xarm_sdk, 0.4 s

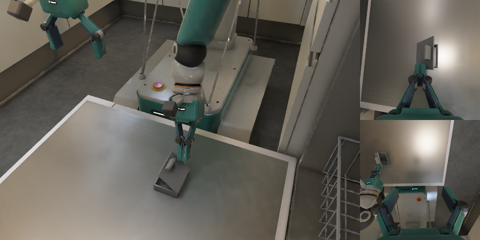R 489 -100 277, 0 0 -100, 0 -100 0, 96. L 493 131 61, 50 14 -86, 0 -99 -16, 0. Camera 885 298 564, -67 -30 -68, -39 92 -2
right.set_servo_cartesian([488.8, -100.1, 277.1, -180.0, 0.1, 0.0])
right.set_gripper_position(850)
left.set_servo_cartesian([492.5, 131.1, 61.2, -169.7, -29.5, -5.1])
left.set_gripper_position(0)

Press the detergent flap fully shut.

left.set_servo_cartesian([520.9, 119.9, 48.6, -173.6, -29.8, -3.4])
